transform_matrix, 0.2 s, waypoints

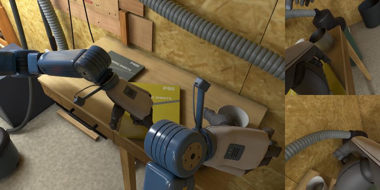R 675 -449 225, 74 35 -57, 36 -93 -10, 136, tips 21 -15 175, 30 148 177, 6 149 178, -18 150 173, -40 147 146. L 565 -181 43, 0 -1 -100, -44 90 -1, 93, tips 21 11 176, 21 -144 178, 9 -62 105, -14 -57 93, -30 -55 85. Camera 238 -540 718, 50 49 -72, 70 -72 0
right matrix: 0.563 0.360 0.744 0.675 0.128 -0.927 0.351 -0.449 0.817 -0.103 -0.568 0.225; gripper: 0.136; thumb: 0.021 -0.015 0.175; index: 0.030 0.148 0.177; middle: 0.006 0.149 0.178; ring: -0.018 0.150 0.173; little: -0.040 0.147 0.146
left matrix: -0.896 -0.444 -0.003 0.565 -0.444 0.896 -0.010 -0.181 0.007 -0.008 -1.000 0.043; gripper: 0.093; thumb: 0.021 0.011 0.176; index: 0.021 -0.144 0.178; middle: 0.009 -0.062 0.105; ring: -0.014 -0.057 0.093; little: -0.030 -0.055 0.085

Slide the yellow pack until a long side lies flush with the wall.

right matrix: 0.562 0.360 0.745 0.676 0.129 -0.928 0.351 -0.449 0.817 -0.102 -0.568 0.225
left matrix: -0.896 -0.444 -0.009 0.569 -0.444 0.896 -0.004 -0.182 0.010 0.000 -1.000 0.025; gripper: 0.092; index: 0.022 -0.143 0.178
